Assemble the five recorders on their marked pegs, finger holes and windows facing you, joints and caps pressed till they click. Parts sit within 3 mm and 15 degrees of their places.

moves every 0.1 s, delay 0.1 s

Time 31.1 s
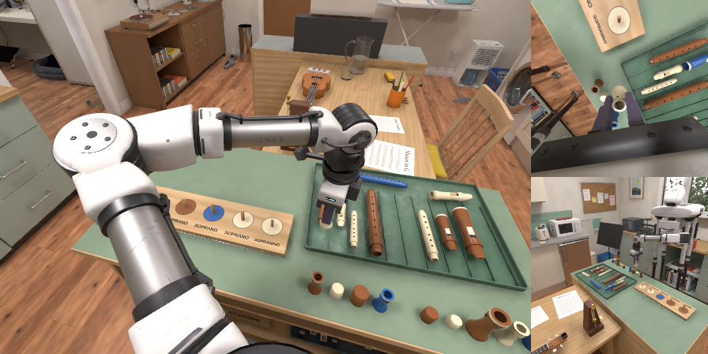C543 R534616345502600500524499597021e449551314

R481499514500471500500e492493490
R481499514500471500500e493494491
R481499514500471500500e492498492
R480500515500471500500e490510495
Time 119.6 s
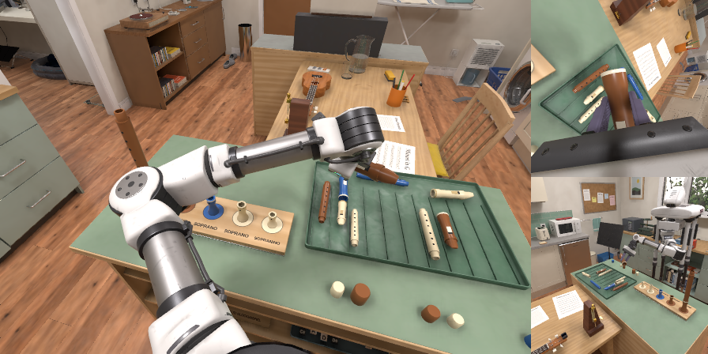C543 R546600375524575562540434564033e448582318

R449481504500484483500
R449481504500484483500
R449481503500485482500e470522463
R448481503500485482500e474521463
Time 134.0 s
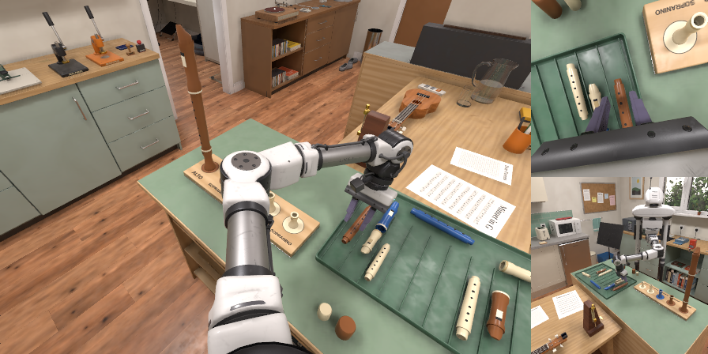C543 R563647358479594474425501566035e493583337

R500518500
R500518500
R500516500e502505500
R500513500
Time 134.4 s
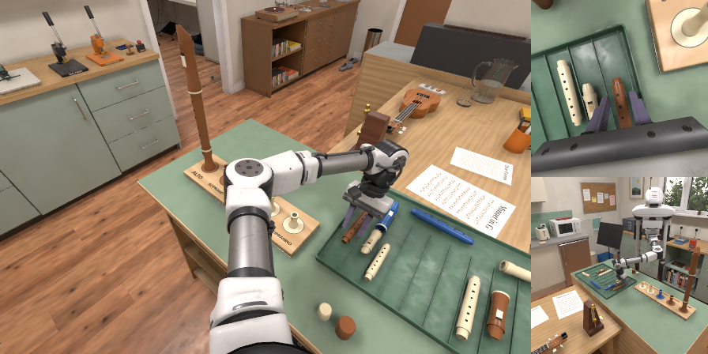C543 R563655358479594474425501566035e494587336

R500508500
hold
R500501500
R500500500500500500465
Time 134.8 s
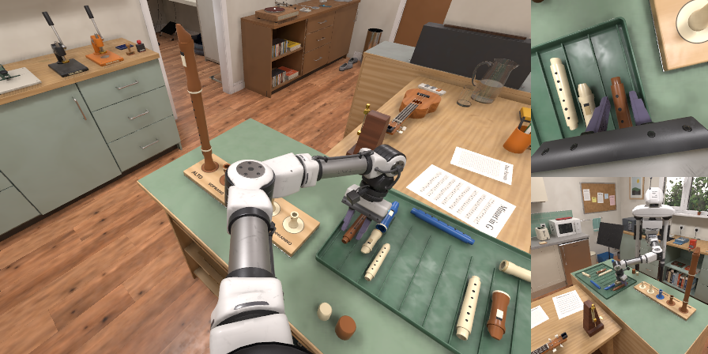C543 R563656358479594474425501566035e494588336

hold
R500500500
hold
hold
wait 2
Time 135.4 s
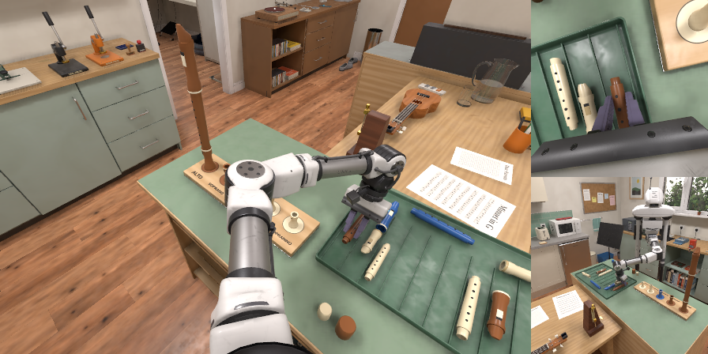C543 R563656358479594474425501566021e494588336

hold
R500491500
R500480500
R499467501502500498500
R495460502503501496500e483478499
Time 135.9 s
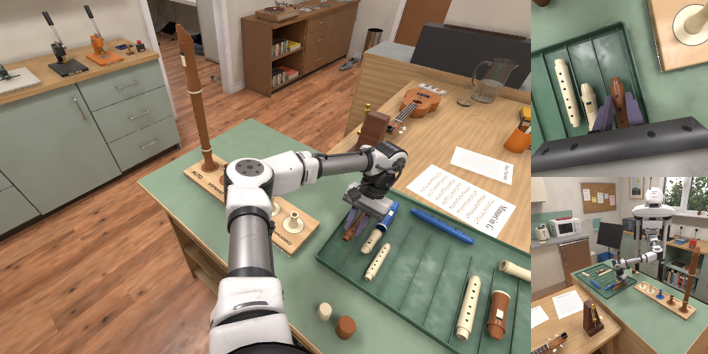C543 R563651358479594474425501566021e492584336

R486456505505501493500e471475497
R475457508507501490500
R464464511508501488500
R457471513509501486500
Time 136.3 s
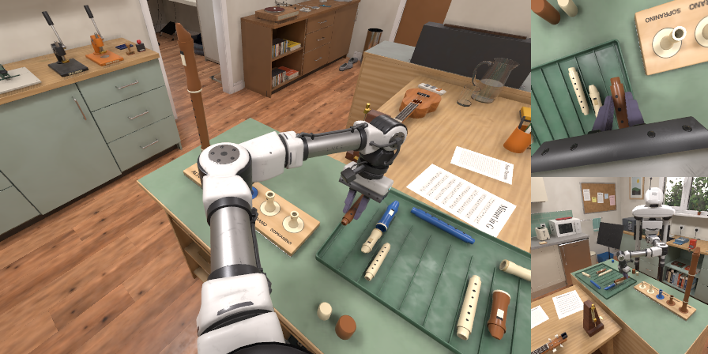C543 R555631361490598484426504567021e475575333

R454481514511502485500e435499472
R453486515512502485500
R454490515512502485500
R456492514512502485500
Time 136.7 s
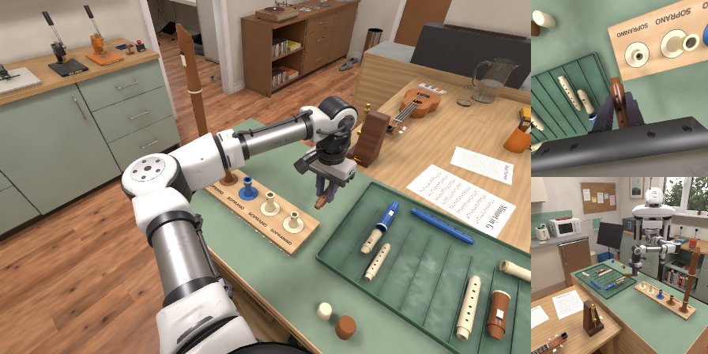C543 R533624368515599503430508571021e449579319

R457492514512502485500e453521457
R458492514512501485500e460523456
R458492513512501486500e466526456
R458492513513501486500e472529456
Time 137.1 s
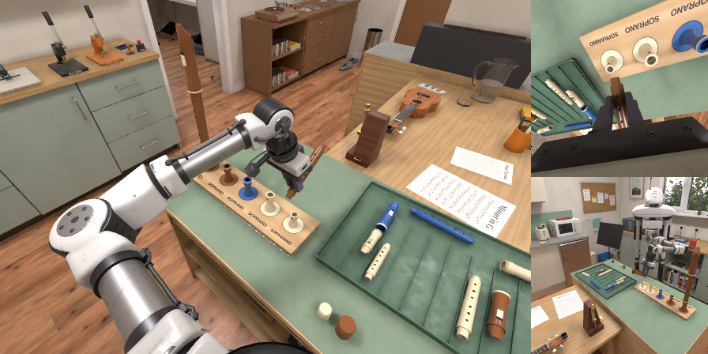C543 R517621373533593518433510573021e431589300

R458492514513502486500e479533458
R458491516514501485500e486533461
R458492518514501486500e491533465
R457493519513501486500e497532472
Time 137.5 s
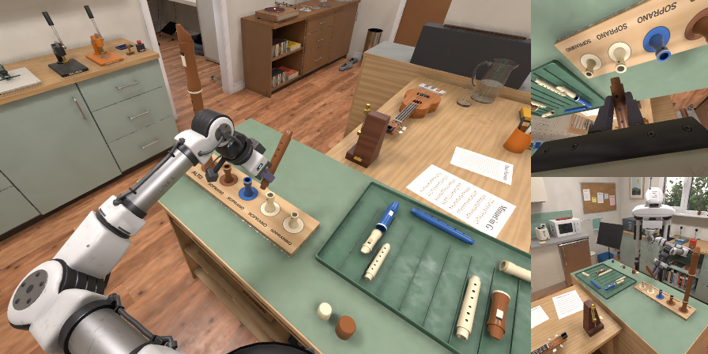C543 R496616380554576537437508577021e425603283

R456494522513501486500e502531479
R455496526514501486500e506528487
R456500531514500487500e510525497
R460504536513500488500e514521507
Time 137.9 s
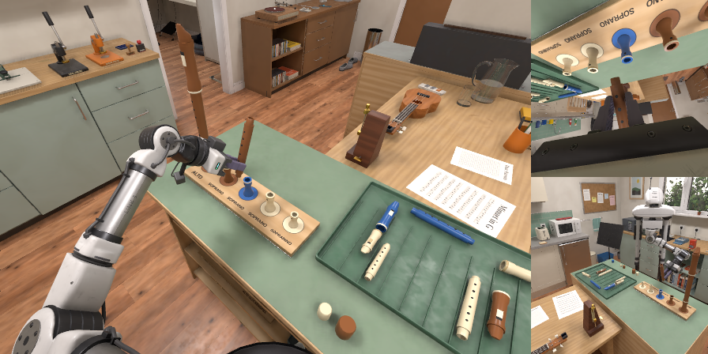C543 R479615389566558548439505579021e427614278

R468512540512500489500e517517517
R477518541510500490500e519514523
R491522535508499493500e518512522
R504522526505499496500e516510516
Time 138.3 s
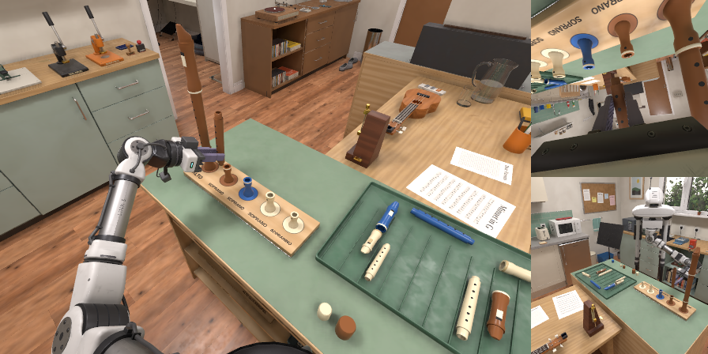C543 R466622406574537556439501579021e434620286

R509517515503500498500e511507510
R507511508
R504506504500500500500
hold
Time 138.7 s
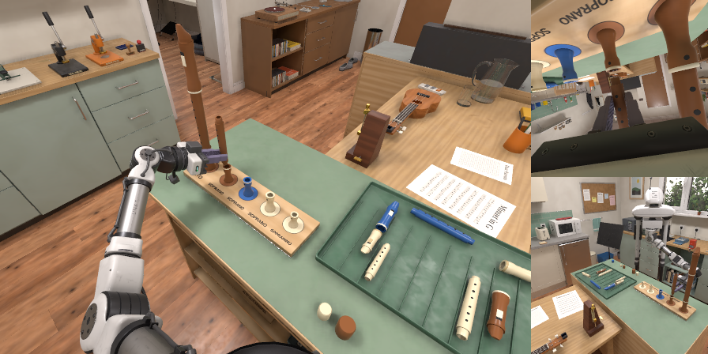C543 R468627411575534557439500579021e438623289

hold
R500500500
hold
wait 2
R500500500500501500500
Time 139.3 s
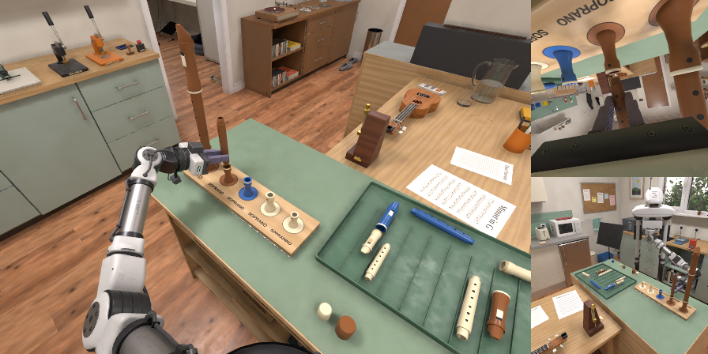C543 R469628411575534557439501579021e438623289

R500501500500502500500
R500503500
R501504500
R501505500
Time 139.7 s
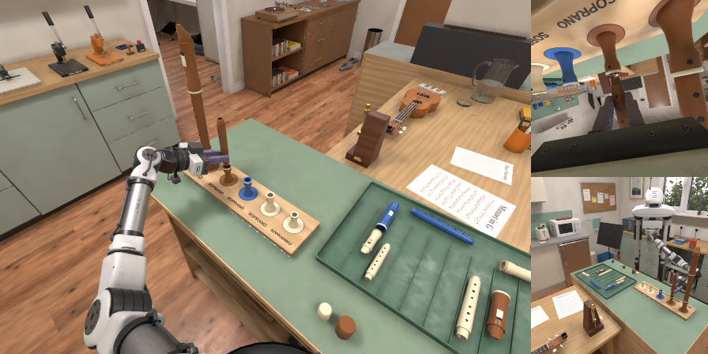C543 R469629411576534556440501580021e438623290

R500505500
R500505500
R500505500
R500504500
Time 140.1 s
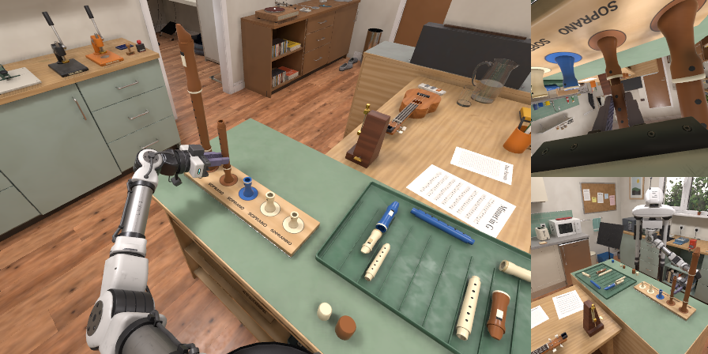C543 R469630411576534556440500580021e439624290

hold
hold
R500505500
R500508500
R500511501499501502500
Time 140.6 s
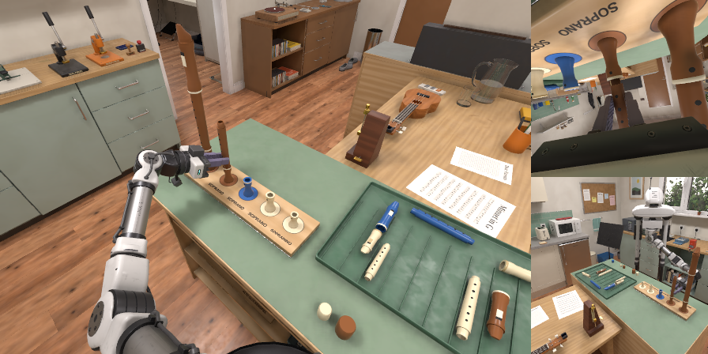C543 R468631411576533556440500580021e439624290

R501514501498501503500
R501514501497500503500
R502516502497498503500
R501516502497493503500
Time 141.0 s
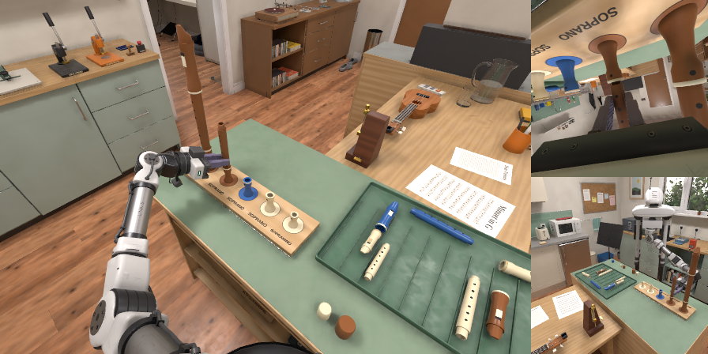C543 R469632412576534556441500580021e439625291

R501515502497488503500e496511482
R501515501497490502500e496508485
hold
hold
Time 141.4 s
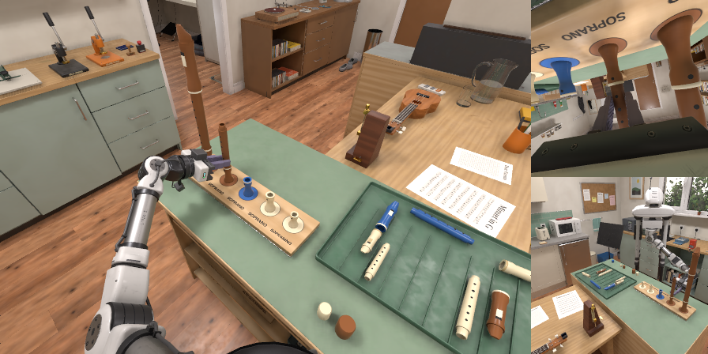C543 R469633412568535565431500572021e438627285

hold
R500506501499503501500
R499501500500506500500
R499500500500505500500
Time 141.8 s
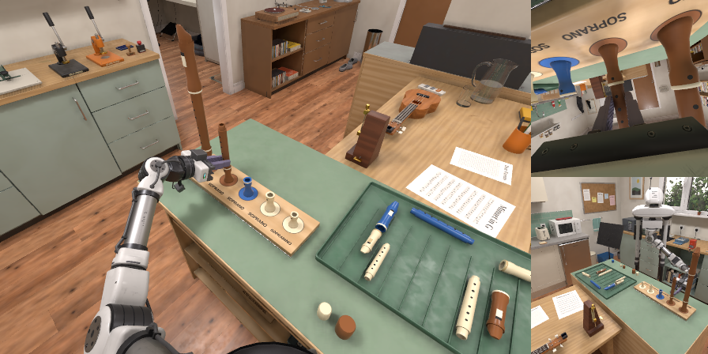C543 R468633411570534563433500574021e439627287

R500500500500502500516
hold
hold
hold
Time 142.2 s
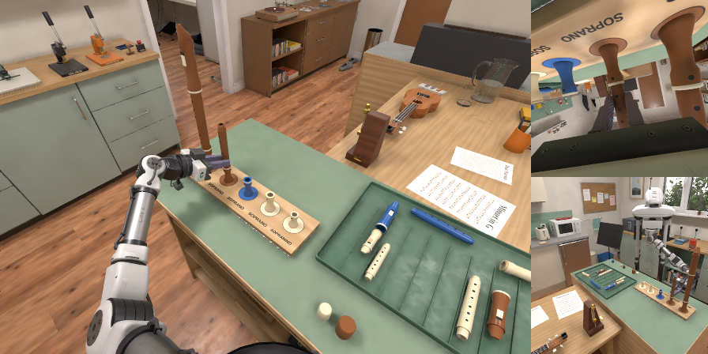C543 R469633411572534561435500576024e439626287

hold
hold
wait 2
R493498495
R487494488
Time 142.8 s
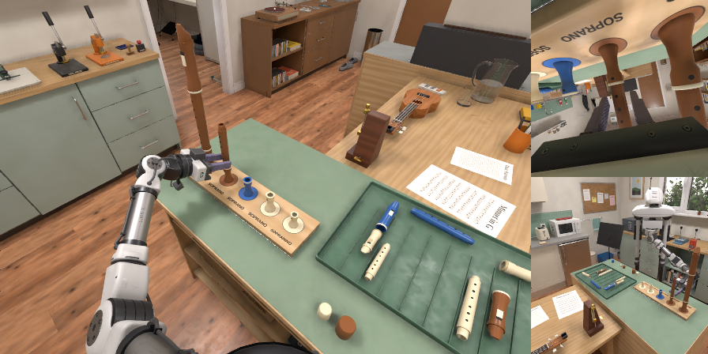C543 R468633411572534561436500576037e438626286

R485489478501501502500
R490487470503502504500
R508490464505503507500e492509469
R528494464507505510500e496512469
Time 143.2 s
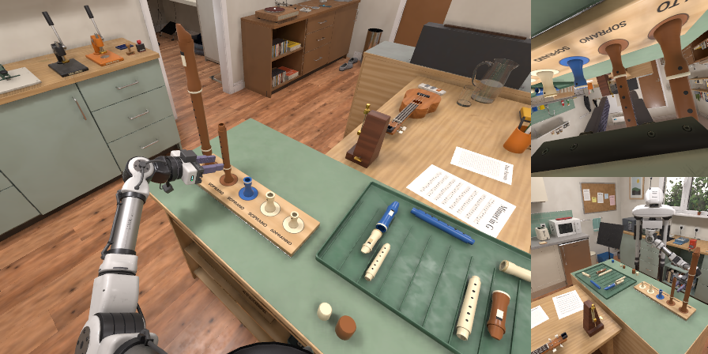C543 R464628401571535561437495577037e435629276

R541497467508506513500e500513475
R545500471509507514500e502512481
R547501474510508515500
R548502475510509516500
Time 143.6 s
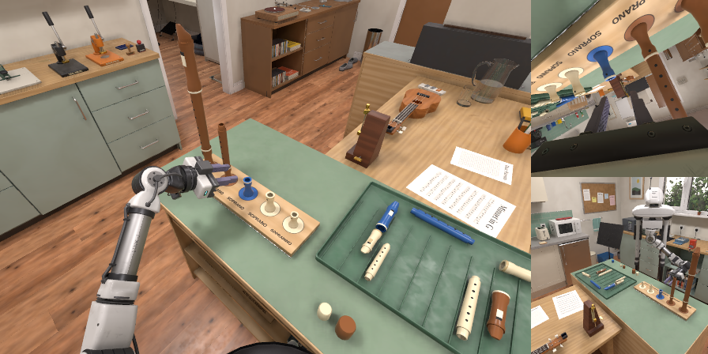C543 R481627387569542559447474580037e436634267

R548502475510510517500e501503495
R547502476511511518500e498499498
R548502476511512519500e497496502
R548503475511513519500e497494507
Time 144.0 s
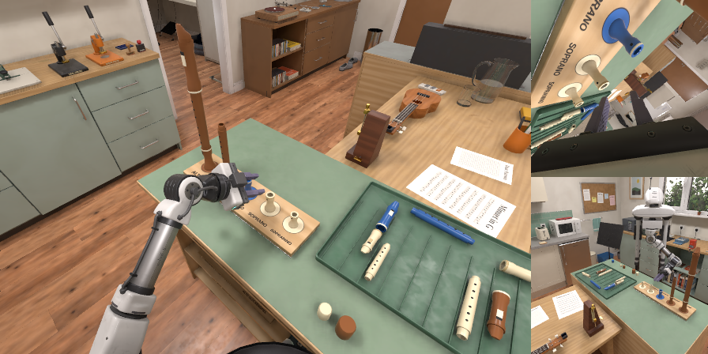C543 R502628377565551557469450581037e436634266

R547503475511514519500e497491512
R547502476512514519500e497489517
R547502476512515520500
R547503475511516520500
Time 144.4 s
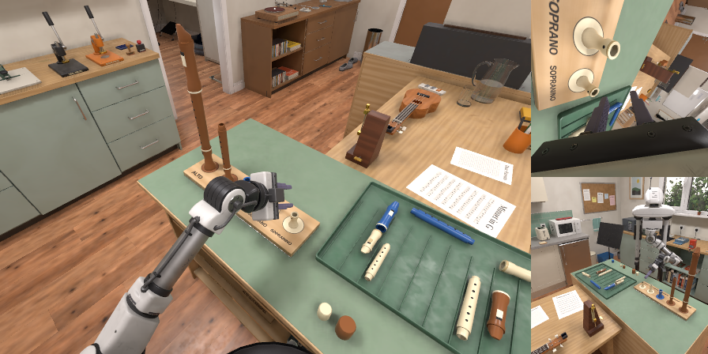C543 R522629367560560553502432574037e434629273

R546502476510517520500
R546502476510517519500
R546502476510518519500
R545502476509519519500
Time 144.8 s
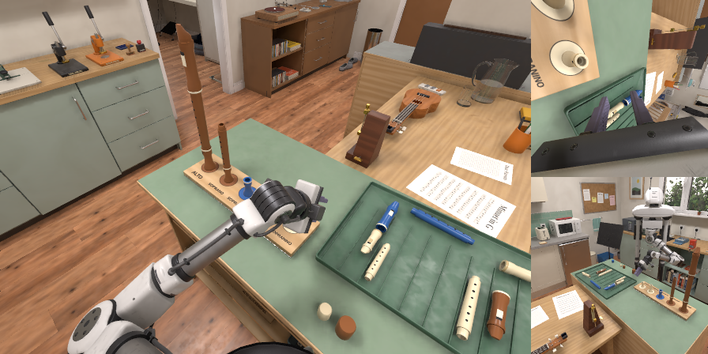C543 R542630357553569549539428558037e437621291

R545502476509519519500
R545502476509519518500
R546501475508520517500
R546501476507521517500
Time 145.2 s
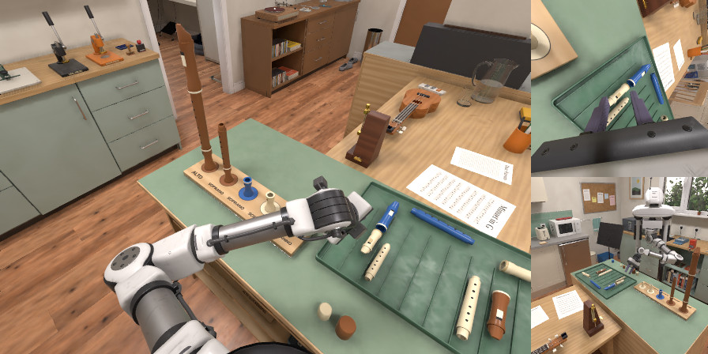C543 R562631347546577544572438532037e451608314

R547502476507521517500
R547502475506521517500
R547502474505520516500
R547501475505520515500
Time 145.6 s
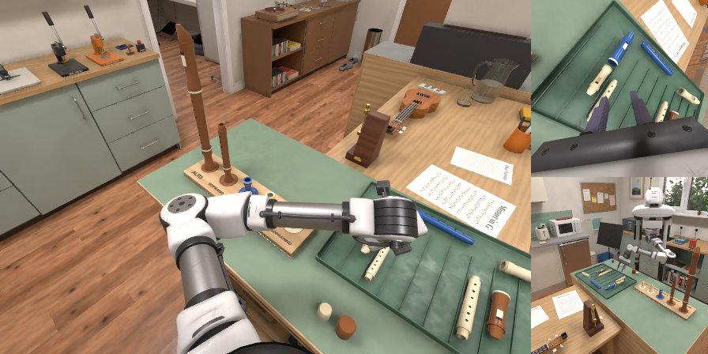C543 R582631336538584538591458502037e476596331

R547501475504520514500
R547501475503520513500e563477512
R547501475503519512500
R547501475503519511500
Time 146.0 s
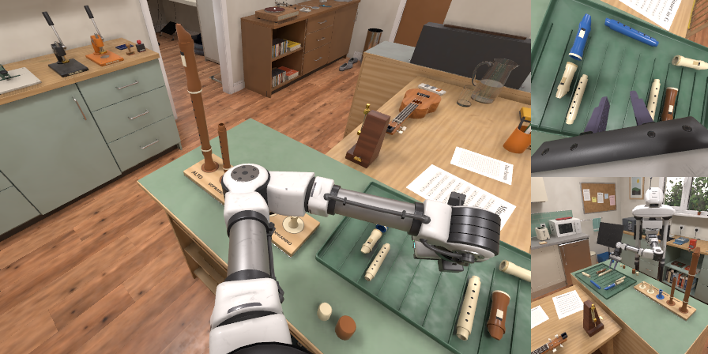C543 R605632324530590533593480469037e503586337

R547503475502517510500
R547505475501516509500
R546508476501515508500
R544512477501514507500
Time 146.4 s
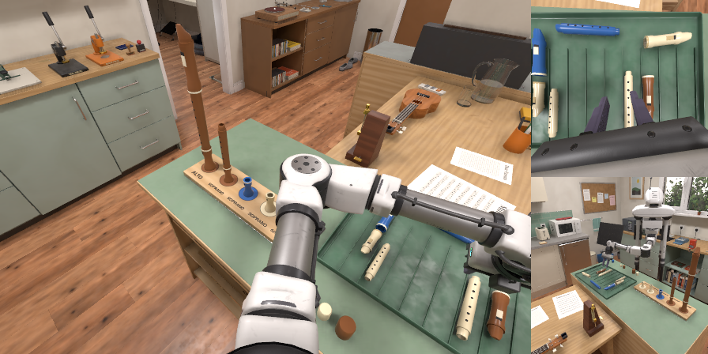C543 R623634315525593528586492450037e528583334

R533518482501510505500e538502486
R520522489501507503500e523506490
R509519496e510507495
R503513499e503507498
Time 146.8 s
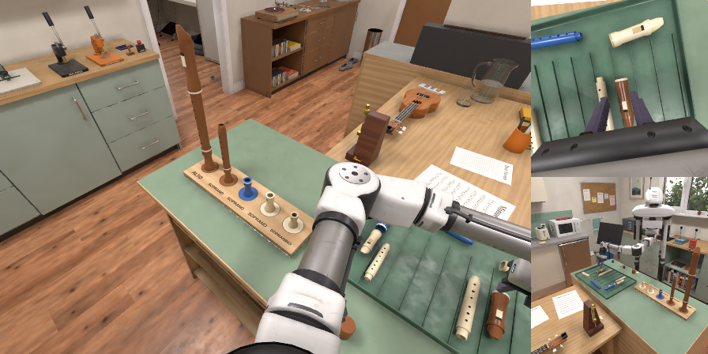C543 R635642309521594527579500438037e540585329

R500506500500500500500e500502500
R499503500
hold
hold
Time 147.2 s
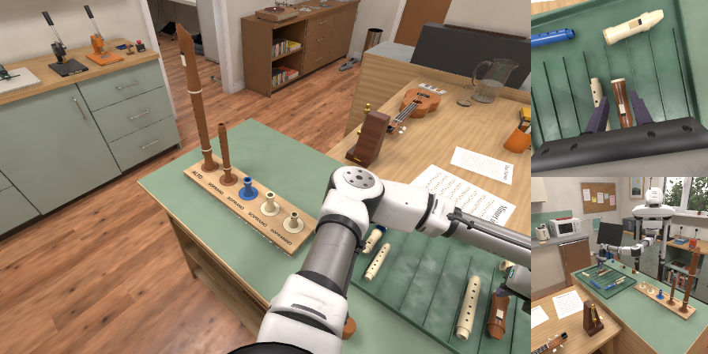C543 R636644309522594526578500438037e540585329

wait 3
R500505500
R500511500
R500516500
R500518499
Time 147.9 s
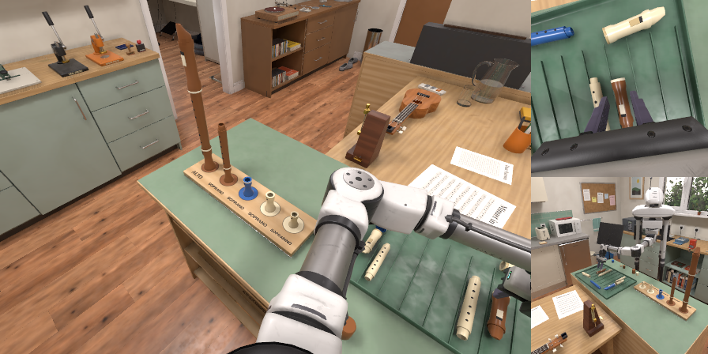C543 R636647309522594527578500438037e540587329

R500518500
R500516500
R500512500
R500508500
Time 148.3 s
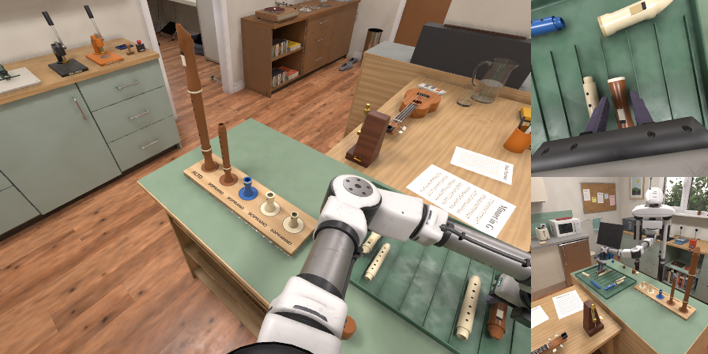C543 R636654308521594526578500438037e540591328

R500504500
hold
hold
R500500500499500500463
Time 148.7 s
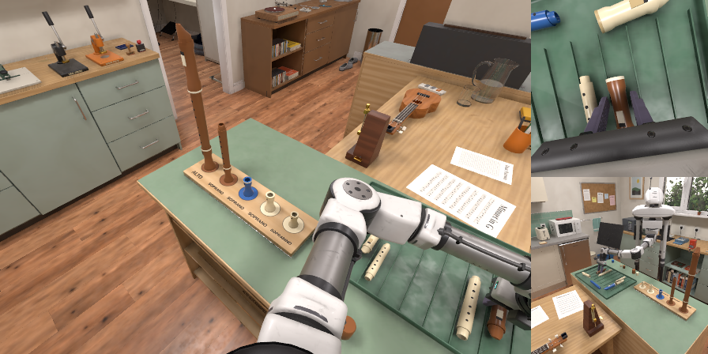C543 R636656308522594527578500438037e540592328

hold
R500500500500500500500
hold
hold
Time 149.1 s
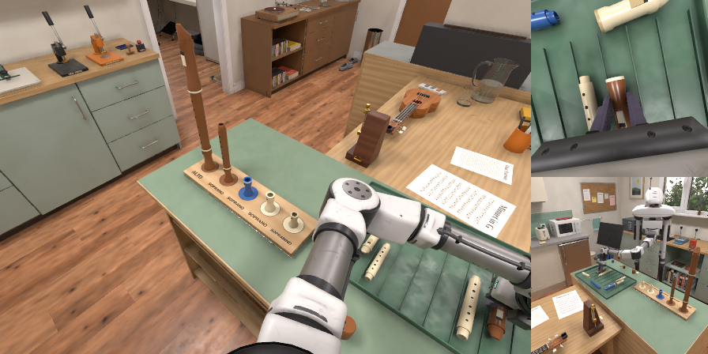C543 R636656308522594526578499438025e540592328

hold
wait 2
R500491500
R499480501
R495469503500498499500
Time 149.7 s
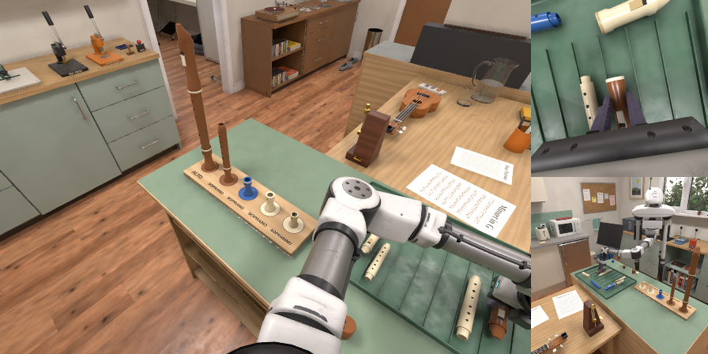C543 R636652308522594526578499438025e540590329

R490462506500496497500e487480508
R479461512499492495500
R469463518499488494500
R461469523499486492500
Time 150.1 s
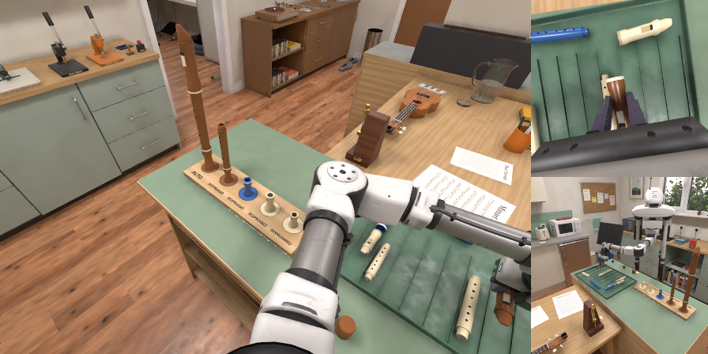C543 R625634314526592529586492449025e530583333

R457475525498485491500
R455481526498484490500
R455483526497482490500e441503506
R455484527497481489500e442506501
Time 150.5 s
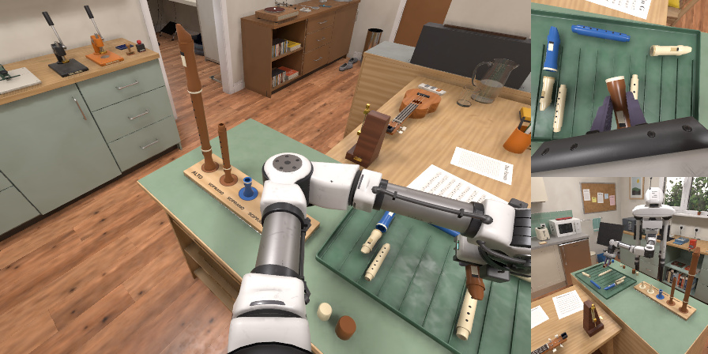C543 R608627324531589532593479469025e506584337

R454484527497481488500e438509497
R454485526496481486500e437513491
R454485526495480486500
R455484527494480485500
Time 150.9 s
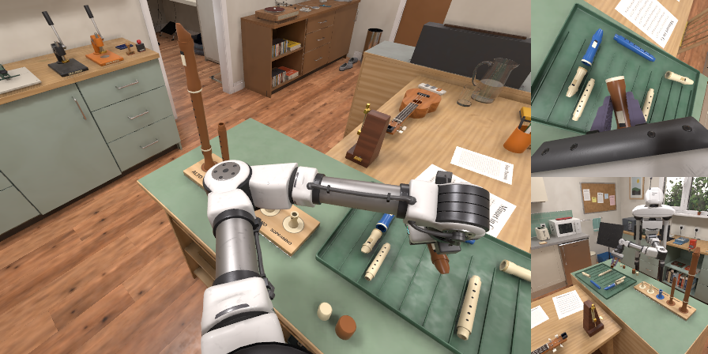C543 R588620335539584537591459498025e479589333

R455485527494480484500
R454484527493479484500
R454484526493479483500
R455484526492480482500
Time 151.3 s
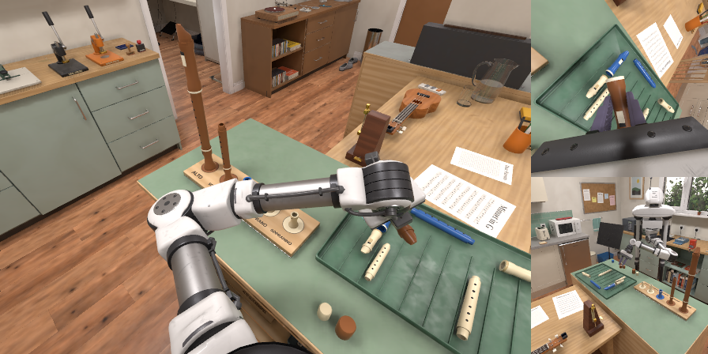C543 R568613346547578542574440528025e457600321

R455484527491480482500
R455484527491481482500
R454484527490481481500
R454483527490482480500e479523465
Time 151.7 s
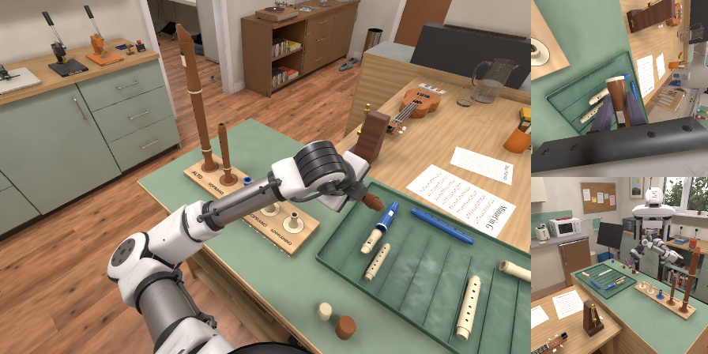C543 R549606358555569547544429555025e444612305

R454484527489482481500
R454484526489483481500
R455484526489484480500
R455483526488485480500
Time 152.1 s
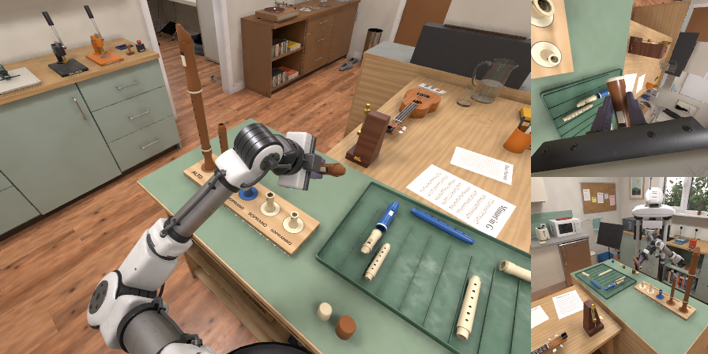C543 R528599369561560551506432573025e439620293

R454483527488486481500
R454484527488486481500e495503489
R454484526488487481500e495500492
R454483526489488482500e496497497
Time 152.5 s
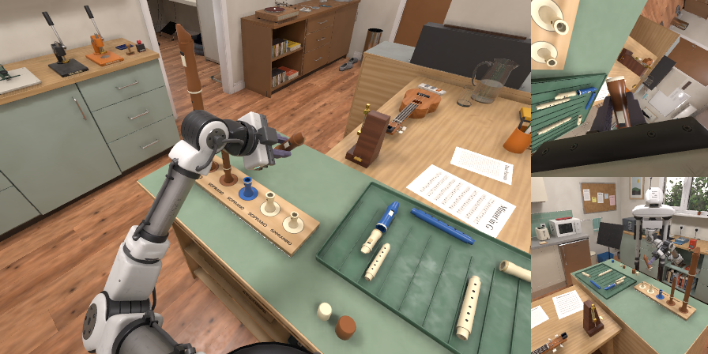C543 R508592380567551554473449582025e437622289

R454483526489490483500e496495500
R454484526489491483500e496491503
R454484526489491484500e496489505
R454485527490492485500e497486508
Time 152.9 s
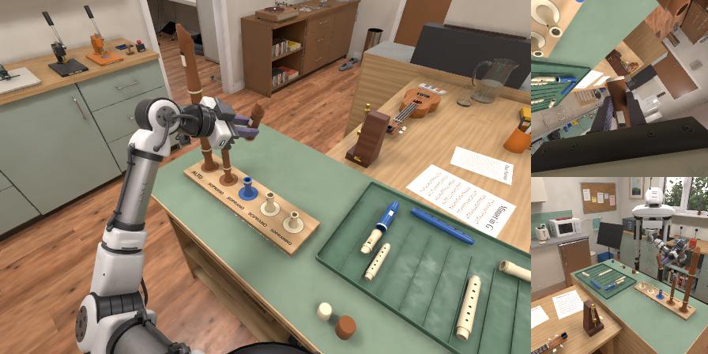C543 R488585391571542556451472583025e435619290

R455487529490493486500e497483510
R457492532491493487500e499482513
R462498535492494488500e502483516
R478507531494496491500
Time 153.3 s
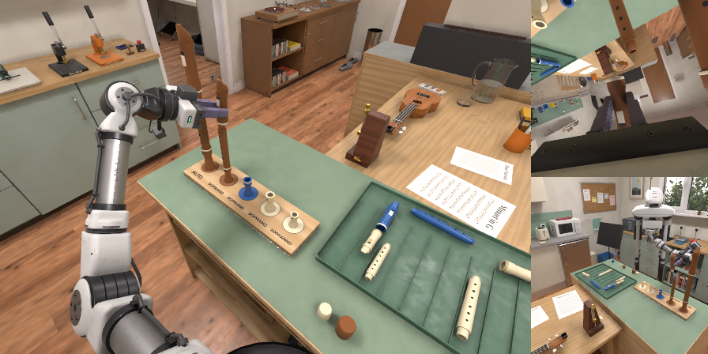C543 R470581404574535557440494580025e435611295

R495515525496497494500
R504516517
R505512509
R504506503
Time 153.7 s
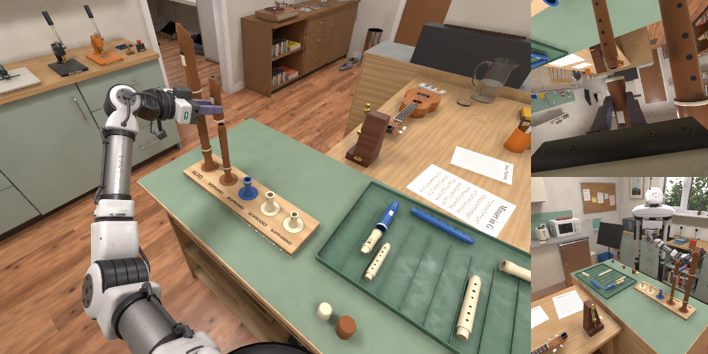C543 R469587411574533558438501579025e438611299

R502502501
hold
hold
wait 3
R500503500
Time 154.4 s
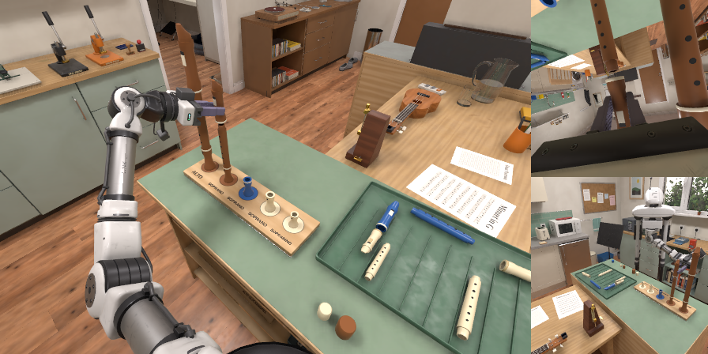C543 R469587412574533558438500579025e438611299

R500506500
R500507500
R500506500
R500506500
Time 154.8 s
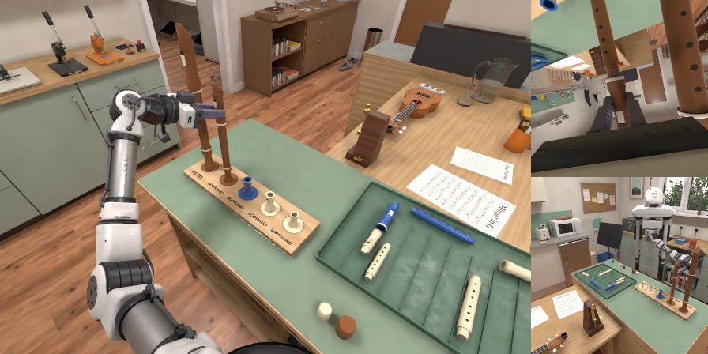C543 R470590412574533558438500579025e439613299

R500506500
hold
hold
hold
